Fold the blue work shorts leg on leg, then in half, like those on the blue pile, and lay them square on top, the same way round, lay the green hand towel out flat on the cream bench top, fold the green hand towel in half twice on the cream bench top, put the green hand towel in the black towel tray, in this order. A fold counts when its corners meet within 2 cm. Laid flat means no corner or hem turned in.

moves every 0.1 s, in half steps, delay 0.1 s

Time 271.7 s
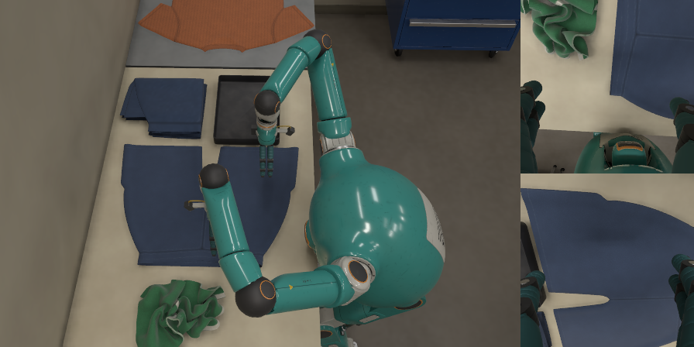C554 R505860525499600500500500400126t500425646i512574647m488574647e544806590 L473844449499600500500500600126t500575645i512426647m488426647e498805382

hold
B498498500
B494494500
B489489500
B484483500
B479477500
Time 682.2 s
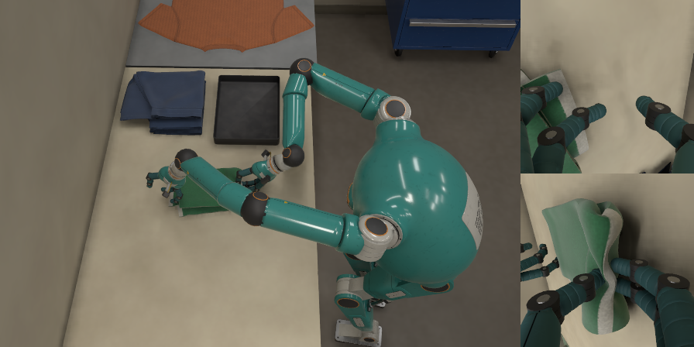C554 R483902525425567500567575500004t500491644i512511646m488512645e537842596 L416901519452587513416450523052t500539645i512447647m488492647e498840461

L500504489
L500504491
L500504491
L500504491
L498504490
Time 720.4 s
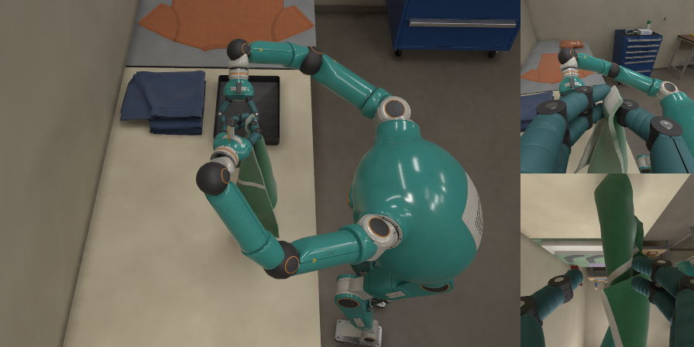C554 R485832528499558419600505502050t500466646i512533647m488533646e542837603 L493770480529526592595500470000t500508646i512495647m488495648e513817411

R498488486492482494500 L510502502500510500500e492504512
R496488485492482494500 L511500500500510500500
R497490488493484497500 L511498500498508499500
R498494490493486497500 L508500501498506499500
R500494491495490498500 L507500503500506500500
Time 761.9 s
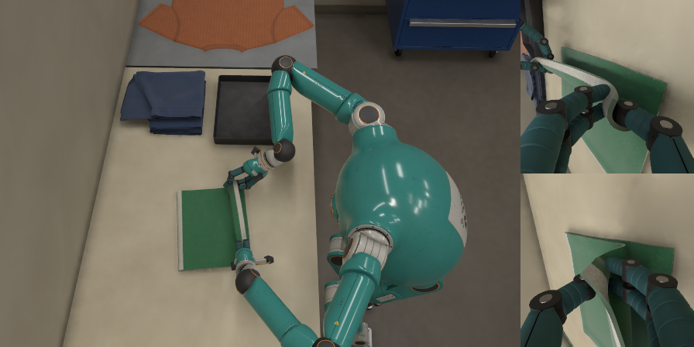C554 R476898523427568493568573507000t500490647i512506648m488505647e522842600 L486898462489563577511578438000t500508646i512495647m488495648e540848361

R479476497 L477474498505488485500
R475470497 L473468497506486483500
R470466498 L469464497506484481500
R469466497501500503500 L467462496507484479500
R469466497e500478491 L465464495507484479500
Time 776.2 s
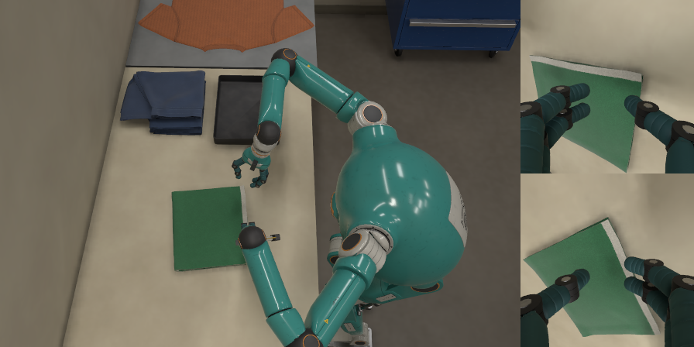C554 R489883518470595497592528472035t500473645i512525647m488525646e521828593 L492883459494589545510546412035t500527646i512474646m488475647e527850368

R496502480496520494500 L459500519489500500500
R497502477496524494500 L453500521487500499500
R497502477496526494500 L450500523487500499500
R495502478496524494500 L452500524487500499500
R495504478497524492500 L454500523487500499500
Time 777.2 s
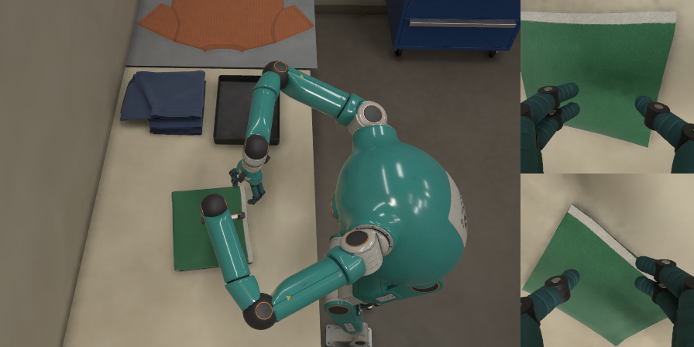C554 R487885506483599501572513432057t500462645i512537647m488537646e513829579 L467883470497597525511525404058t500538645i512463646m488463647e500856395

R494508480497524492500 L459500523489500500500
R494508480495524491500 L459500523487500499500e480474548
R496508480494524493500 L459500523487500501500e484464545
R495510482496524494500 L460500521488500501500e482474549
R495514482498526495500e493506481 L460504519489500500500e484488550
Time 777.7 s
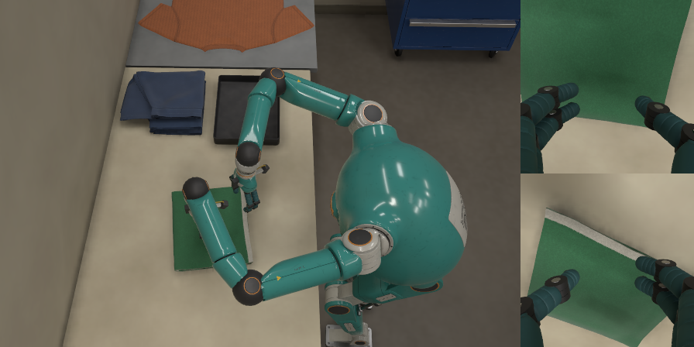C554 R486887501490600500555505416057t500462645i512537647m488537646e511830573 L455883476499599513511513402058t500538645i512463646m488463647e494851409

R495512482498526495500e496498480 L460506519491500500500
R495516482498524495500 L463518523493500501500
R496528485498524495500 L466536522494500499500
R494532484500526496500 L464544521496500500500
R494536484500526496500 L467552520496500500500
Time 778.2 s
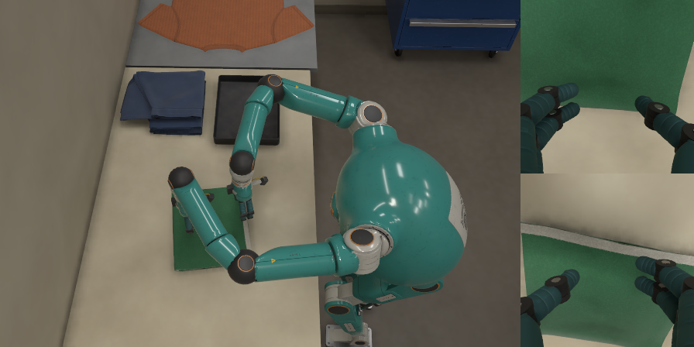C554 R485892496496600500533501406057t500462645i512537647m488537646e509833567 L445888482500600505511505401058t500538645i512463646m488463647e490850423

R495534487499522497500 L470550517496500500500
R496530489499518497500 L476544515495500502500
R495522491499514497500 L483534512496500500500
R499516493501510498500 L488524508497500501500
R499508497500506500500 L494512504
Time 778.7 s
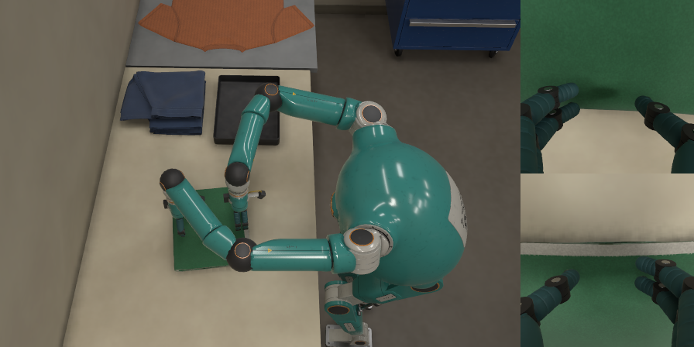C554 R483901492500600500514500401057t500462645i512537647m488537646e507837563 L437900486501600500511500401058t500538645i512463646m488463647e489854434

hold
R500500500 L500500500
hold
hold
R501508498 L500508500
R502518496 L499518502
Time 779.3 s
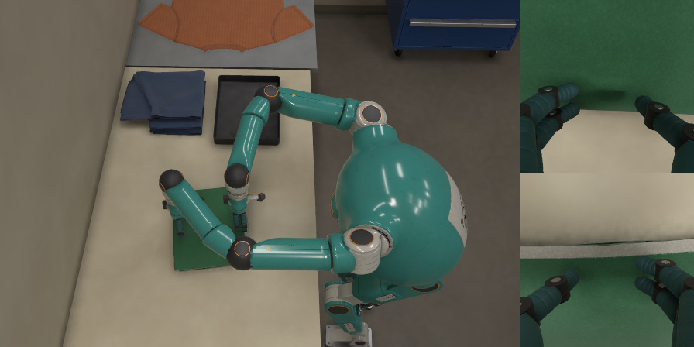C554 R483902492500600500511500401057t500462645i512537647m488537646e507838563 L436902487500600500512500401058t500538645i512463646m488463647e489855435

R502522496 L497522501
R502520496 L497520501
R501516498 L500516500
R500510500 L500512500
R500508500 L500508500
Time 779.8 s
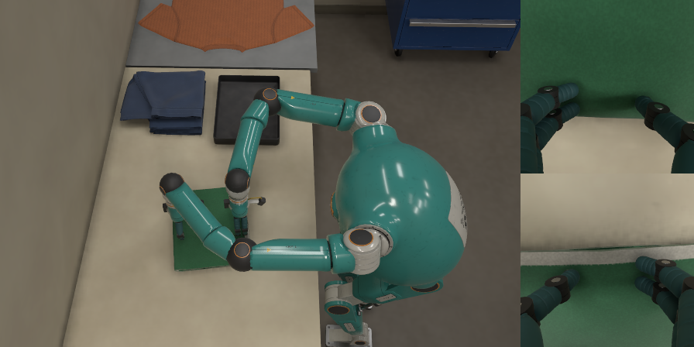C554 R484907491500600500511500401057t500462645i512537647m488537646e507841562 L436907487500600500512500401058t500538645i512463646m488463647e489858435

R500510500 L500510500
L500510500i500500501
hold
Rm500501501
hold
hold
R500508500i500501501 Lm500499500
Rm500502501 L500510500
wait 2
Rt500504500i500496500m500496500 Lt500496500i500504500m500503500
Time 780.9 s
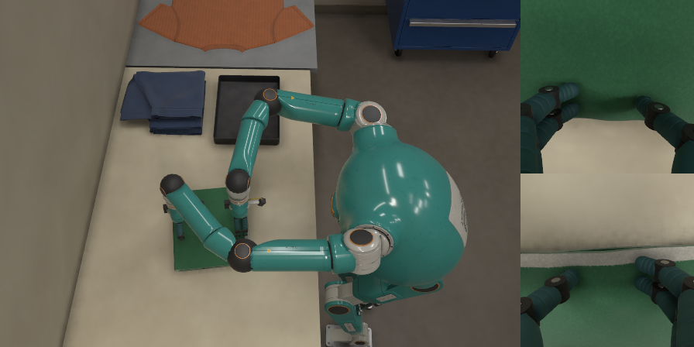C554 R484907491499600499511499401057t500462645i512536647m488536647e507841562 L436907487499600501512501401057t500538645i512463647m488464646e489858435

Rt500505500i500495500m500495500 Lt500495500i500505500m500505500
Rm500495500
Rt500505500i500495500m500495500 Lt500495500i500505500m500505500
Rt500505500i500495500m500495500 Lt500495500i500505500m500505500
Rt500505500i500495500m500495500 Lt500495500
Rt500505500i500495500m500495500 Lt500495500i500505500m500504500
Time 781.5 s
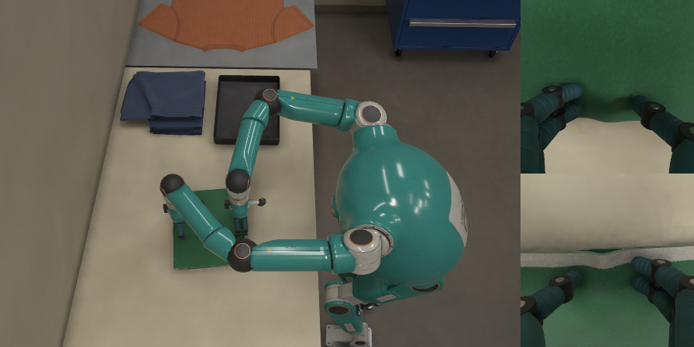C554 R484907491499600499511499401048t500467646i512532647m488532647e507841562 L436908487499600501512501401048t500533645i512467646m488468646e489858435

Rt500505500i500495500m500495500 Lt500495500m500504500
Rt500505500i500495500m500495500 Lt500495500i500504500m500504500
Rt500505500i500495500m500495500 Lt500495500i500504500m500504500
Rt500505500i500495500m500495500 Lt500495500i500504500m500504500
Rt500506500i500495500m500495500 Lt500495500i500504500m500504500
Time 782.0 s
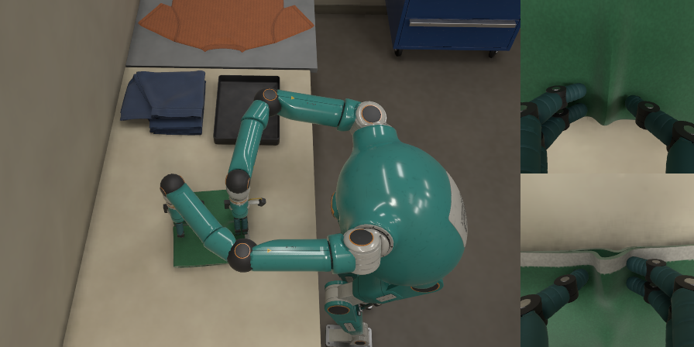C554 R484907491499600499511499401038t500472646i512527647m488527647e507841562 L436908487499600501512501401038t500527645i512471646m488472646e489858435

Rt500506500i500495500m500495500 Lt500495500i500504500m500504500
Rt500506499i500495500m500495500 Lt500495500i500504501m500504501
Rt500507499i500495500m500495500 Lt500495500m500504501
R499508502i500495500m500495500 Lt500495500i500499500m500504500
Rt500506500m500495500 Lt500495500i500498500m500505500
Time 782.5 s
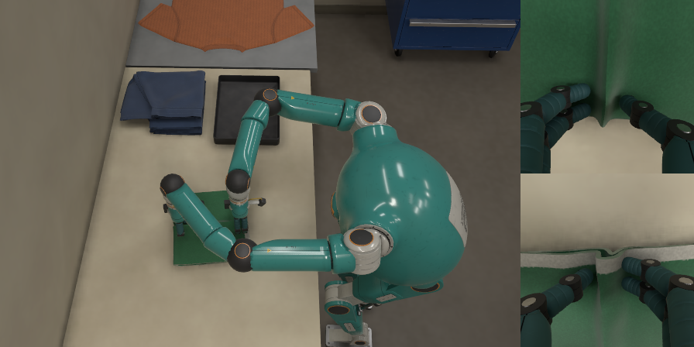C554 R484907491499600499511499401027t500477646i512522646m488522646e507841562 L436907487499600501512501401028t500521646i512475647m488476647e489858435

Rt500505500i500496500m500495500 Lt500495500m500506500
Rt500506499i500496500 Lt500495500
Rt500507499i500496500m500496500 Lt500495500m500506500
Ri500496501m500496501 Lt500494500m500501500
Rt500503500 Lt500494500
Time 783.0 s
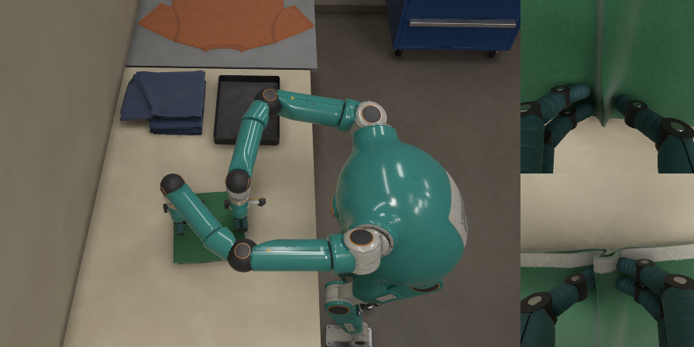C554 R484907491499600499511500401017t500483646i512517646m488516646e507841562 L436907487499600501511501401022t500516646i512475646m488479647e489858435

Rt500500499i500495500m500496500 Lt500493499
Ri500494500m500494500 Lt500495498i500502500m500505499
Rt500501499i500494499 Lt500489495i500508499m500512497
Rt500501500i500494500m500494500 Lt500483491i500514497m500517495
Rt500501500i500493500m500499500 Lt500482490i500514496m500518494
Rt500501500 Lt500483491i500512496
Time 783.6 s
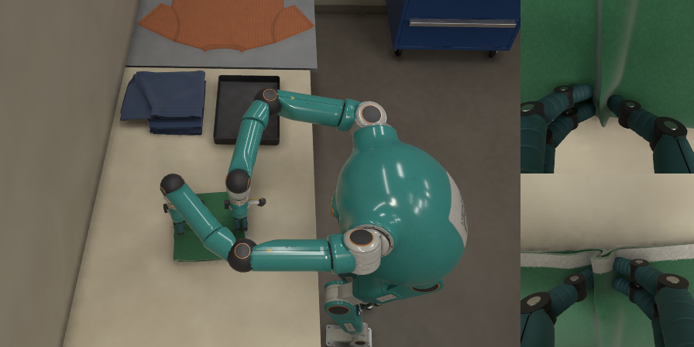C554 R484907491499600499511499401014t500481646i512512647m488512647e507841562 L436907487499600501511501401011t500508644i512479646m488481646e489858435

Rt500502499i500497499m500498499 Lm500516495
Rt500510496i500493496m500492497
R500508504t500517493i500488494m500487495
Rt500521491i500484492m500483493
R499508502
R499508502
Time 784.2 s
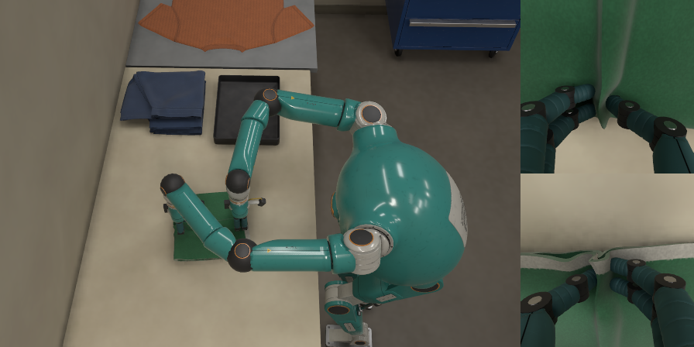C554 R484907491499600499511499401008t500484644i512509646m488510646e507841562 L436907487499600501511501401009t500507644i512480645m488482646e489858435

hold
hold
R501510503
hold
R499508502
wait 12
R501510503
hold
hold
R499508502
hold
hold
R501500503 L499500497
R499488502 L499490497
R499474502501502498500 L499474497
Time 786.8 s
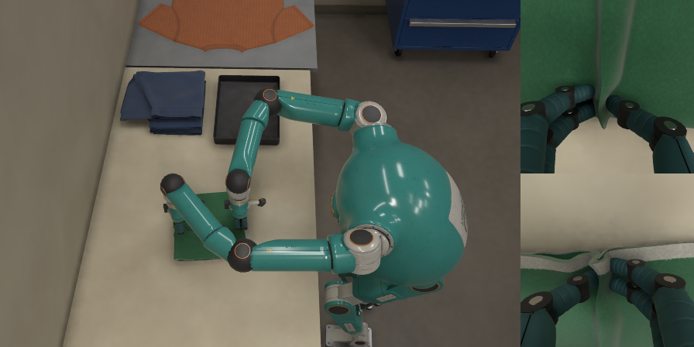C554 R484907491499600500511500401005t500486644i512509646m488509646e507841562 L436907487499600500511501401009t500507643i512480645m488482646e489858435

R499458502i500486494 L499460497498502499500
R500446500501504498500 L498446499498504499500i500511497
R500440500 L499438502
R499438502 L500438500
R499438502 L501438498
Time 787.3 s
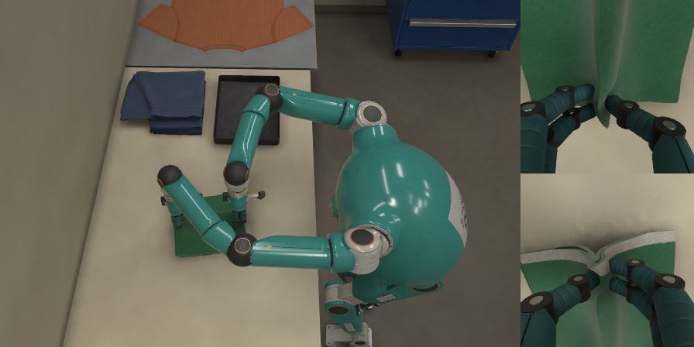C554 R484897491501600500509500400005t500486644i512509646m488508646e508835562 L436897487500600499510499400008t500506643i512480645m488483646e489852437

R498438504503498499500 L499436497
R500438504502496501500 L498438499498496499500
R500438504500494500500 L500438500498494499500
R499440508500494500500 L501440498500494500500
R497450512500490500500 L501450494500490500500
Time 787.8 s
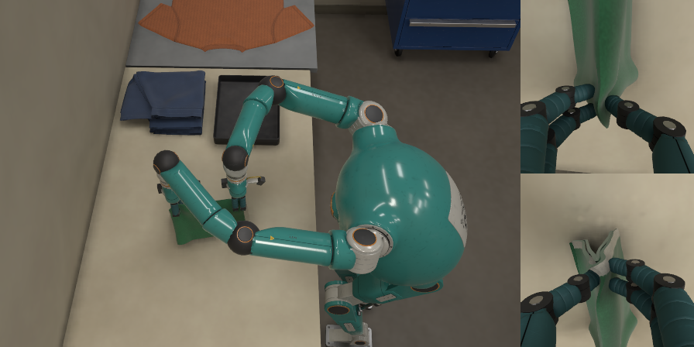C554 R484878492501600500512500401005t500486644i512508646m488508646e510826561 L436878486501600499512499401007t500506643i512480645m488483646e490842441

R498462514501486498500e503492503 L501462492500484500500e506468501
R495478515503482499500e505490504 L500478491500480500500e506472492
R493492516502478501500 L499490488502478501500e503488484
R491496520502478501500 L500496489502478501500e501496483
R487498523502478501500 L499498487502478501500
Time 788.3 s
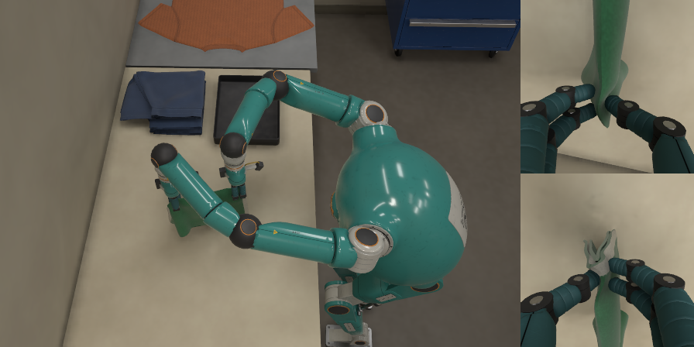C554 R483868496500600501527501404005t500486644i512508646m488508646e512823563 L436869484500600500527500404007t500506643i512480645m488483646e491835440

R485496524502478501500 L500496485502478501500
R485496524502478501500 L500498485502478501500
R485498524502478501500 L500498485502478501500
R483500523502478501500 L499500487502478501500e503490479
R483500523502478501500 L499500487502478501500
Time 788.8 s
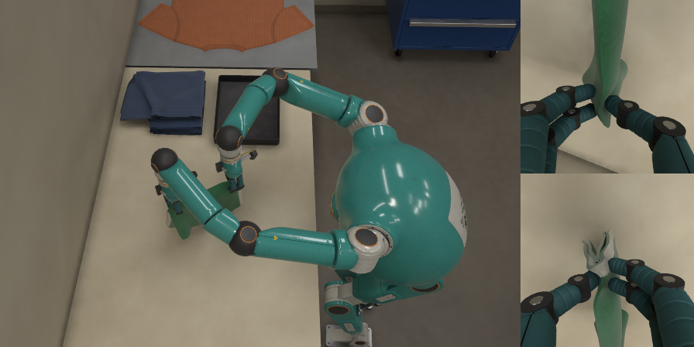C554 R479868502499600503544503410004t500487644i512508646m488508646e512824566 L436868481499600502545502410007t500506643i512480645m488483646e491835435

R484500521502478501500 L500498489502478501500
R482500520502478501500 L502500490500478500500
R480500520502478501500 L502500490500476500500
R480500520502478501500 L501500492502476501500
R478500519502478501500 L501500492502478501500
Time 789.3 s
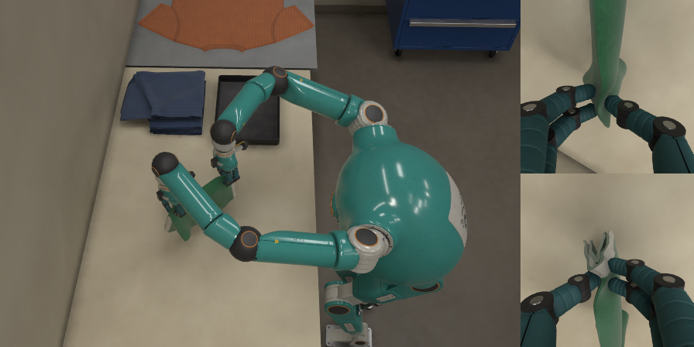C554 R474868508498600504562505422004t500487644i512508646m488508646e512825569 L437868478498600503562503422007t500506643i512480645m488483646e491834430

R476500520502478501500 L502500490502478501500
R476500520502478501500 L503500493501478503500
R476500520502478501500 L503500493499478502500
R476500520501478503500 L503500493500478500500
R475500517499478502500 L502500495502478501500
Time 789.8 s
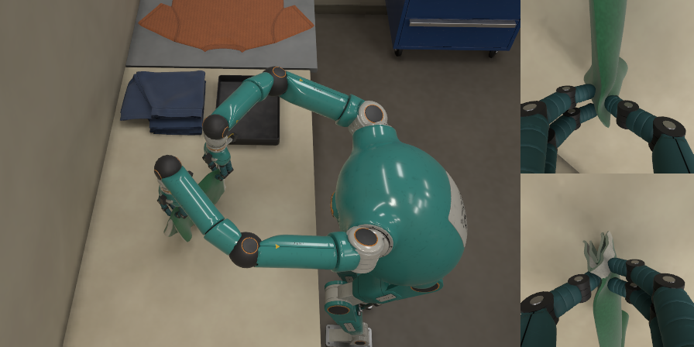C554 R467868514496600505579506439004t500487644i512508646m488507646e512826570 L437868475496600503579505439007t500506643i512480645m488483646e492835427

R473500516500478500500 L504500495502478501500
R474502514502478501500 L504500495501478503500
R476502515501478503500 L505500498499476502500
R474500514501478503500 L504500500500476500500e506492492
R474500514501478503500 L506500501501478503500
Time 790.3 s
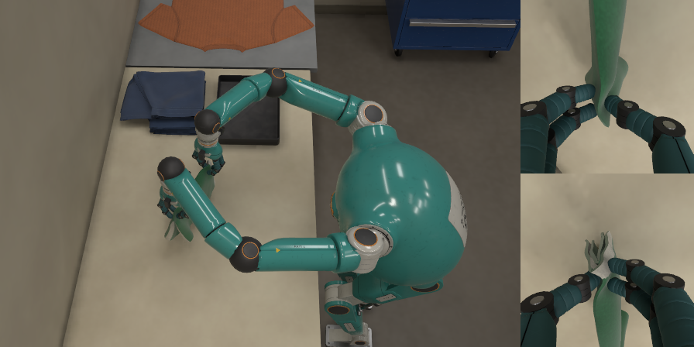C554 R459868518494600504590507457004t500487644i512508646m488507646e511828570 L439868474494600503590507457007t500506643i512480645m488483646e492836424

R475500513501478503500 L507498499501478503500
R473498512501478503500 L507498499500478500500
R473500512502478501500 L506500501500478500500
R473500512502478501500 L506500501501478503500
R472500509501478503500 L508500501501478503500m500515495
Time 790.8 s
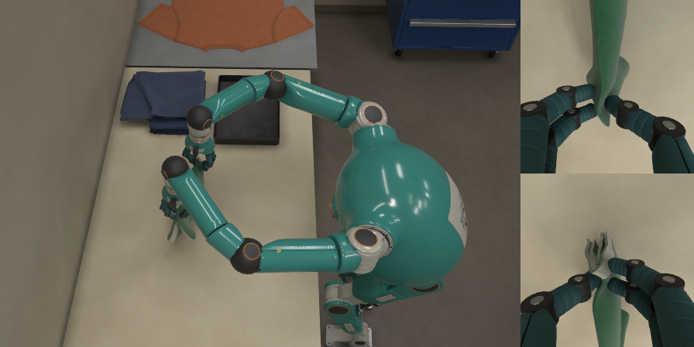C554 R452868521491600503597509477003t500487644i512508646m488507645e511829568 L440868475493600502597508477007t500506643i512481645m488483646e493835422

R472500509499478502500 L510500502499478502500
R476500509499480502500 L508500501499480502500
R479500508501484503500 L505500502500484500500t500485493
R484500506501488503500 L505500502500488500500
R488500503502492501500i500486494 L504498502500490500500
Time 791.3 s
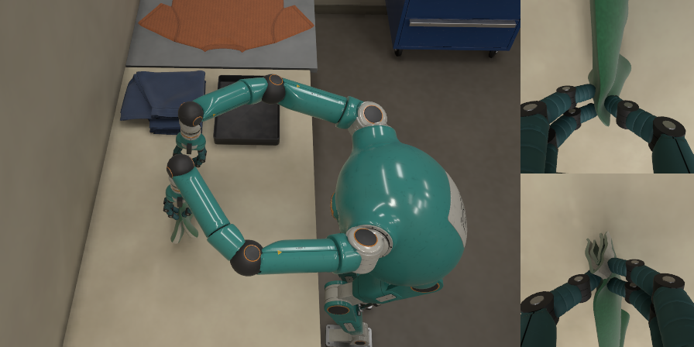C554 R445868524490599501599510495003t500487644i512508646m488507645e510830565 L442868475491600501599509496006t500506643i512481645m488484646e493835421

R493500501500496500500 L503498499t500485492i500511496m500515494
Li500512496
Lm500516494
hold
hold
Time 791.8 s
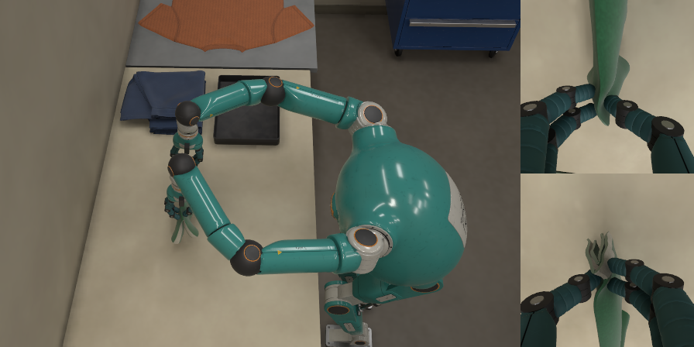C554 R443868524489599501599511500003t500487644i512508646m488507645e509830563 L443868476491600501600509500006t500505644i512480645m488483647e493834421

hold
hold
hold
hold
hold
